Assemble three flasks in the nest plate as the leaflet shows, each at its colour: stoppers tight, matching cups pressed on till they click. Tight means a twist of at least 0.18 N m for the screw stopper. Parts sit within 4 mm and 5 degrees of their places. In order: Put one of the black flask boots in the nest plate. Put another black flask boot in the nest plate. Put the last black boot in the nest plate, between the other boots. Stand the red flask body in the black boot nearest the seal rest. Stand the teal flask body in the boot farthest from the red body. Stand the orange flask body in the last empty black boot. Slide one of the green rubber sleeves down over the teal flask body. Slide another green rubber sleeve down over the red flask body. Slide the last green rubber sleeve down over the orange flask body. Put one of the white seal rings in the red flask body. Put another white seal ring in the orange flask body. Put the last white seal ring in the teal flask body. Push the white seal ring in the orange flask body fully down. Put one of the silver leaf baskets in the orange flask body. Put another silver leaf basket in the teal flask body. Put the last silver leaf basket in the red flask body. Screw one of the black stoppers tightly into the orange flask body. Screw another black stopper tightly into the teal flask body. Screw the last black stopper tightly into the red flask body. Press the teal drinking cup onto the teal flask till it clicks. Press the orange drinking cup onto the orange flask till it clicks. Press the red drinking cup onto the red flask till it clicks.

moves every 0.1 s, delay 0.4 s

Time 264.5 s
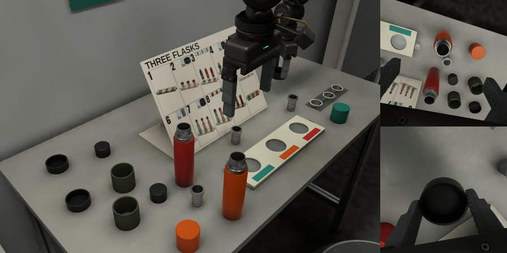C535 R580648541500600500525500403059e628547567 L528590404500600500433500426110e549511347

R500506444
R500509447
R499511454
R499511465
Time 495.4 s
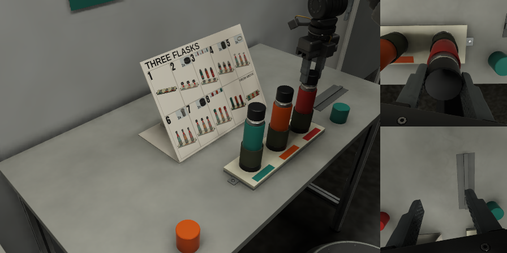C535 R628606570500600500579500439056e687522579 L587623489499600500595501532043e554517451

L501501499500561499500e509492501
L501501499499561499500
L501501499499561499500
L501501499499561500500e500502501
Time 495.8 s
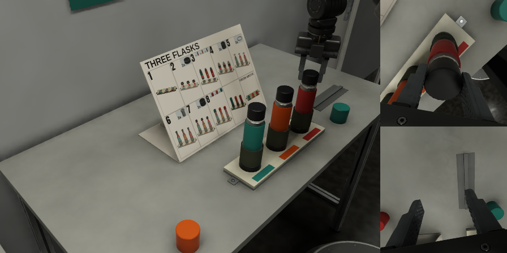C535 R628606570500600500579500439056e687522579 L587624489500600501581501441043e556514451

L501501498499562500500
L501501498499562500500
L500501498499561500500
L500501499499557500500
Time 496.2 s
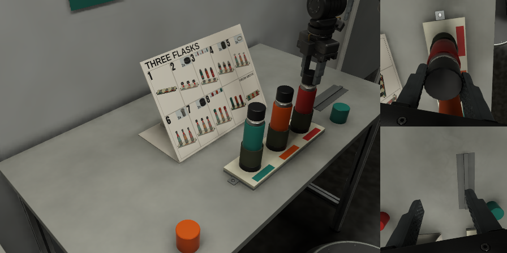C535 R628606570500600500579500439056e687522579 L587624489500600500510500401043e559511452

L500500499499538500500
L500498499499517500513
hold
hold
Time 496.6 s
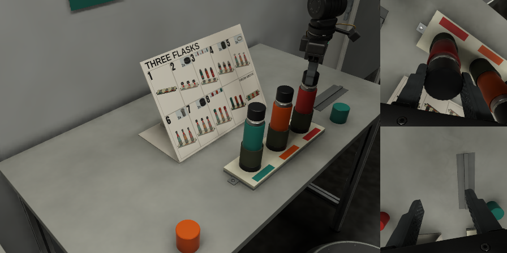C535 R628606570500600500579500439056e687522579 L587624489500600500440500420043e561510452

hold
L500499500500495500500
L500500500500475500500e499501500
L500500500500453500500
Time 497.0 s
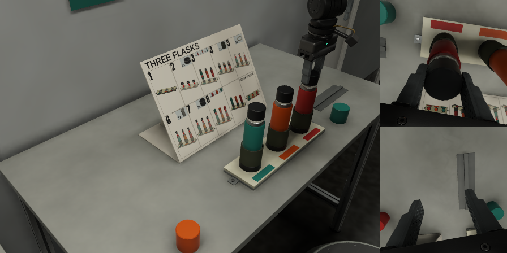C535 R628606570500600500579500439056e687523579 L587624488500600500423500436052e561509452

L500500500500439501500
L499500500500436501500
L500500500500436500500
L500500500500436500500e491508499
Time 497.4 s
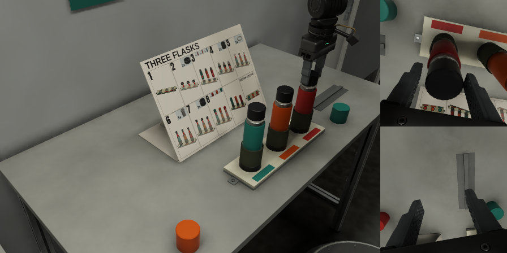C535 R628606570500600500579500439056e687522579 L587623488500600499438500421056e561510452

L500500499500436500500
L500500499500435500500
L500500499500436500500e493508500
L499500500499436501500
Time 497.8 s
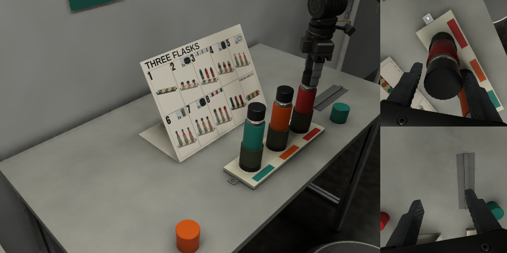C535 R628606570500600500579500439056e687522579 L587623489500600500521500402056e556514451

L500500500499436501500
L500500500500436500500
L500500500500437500500e494508499
L499500499500436501500
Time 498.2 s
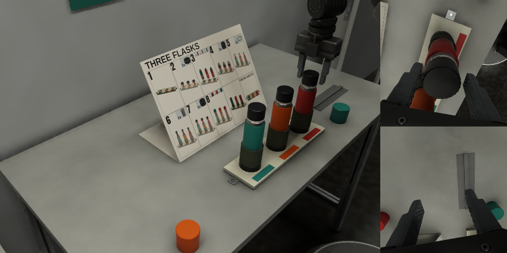C535 R628606570500600500579500439056e687522579 L587623488500600500589500455056e554517451

L500500500500436501500
L501500500500435501500
L501500500500436500500e494509500
L500500500500436500500
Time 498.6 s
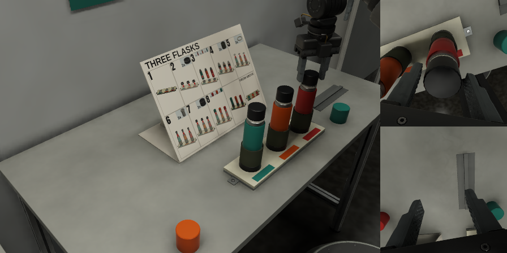C535 R628606570500600500579500439056e687522579 L587623488500600499587500550056e551521451

L500500500500437500500
L499500499500436500500e496509500
L500500499500436500500
L500500500500436500500
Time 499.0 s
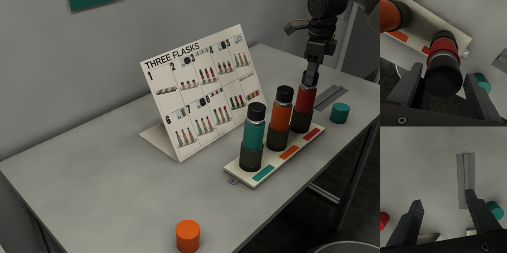C535 R628606570500600500579500439056e687522579 L587623489500600500516500599056e548525451

L500500500500436500500
L500500500500436500500e498507501
L500500500500435500500
L500500500500440500500
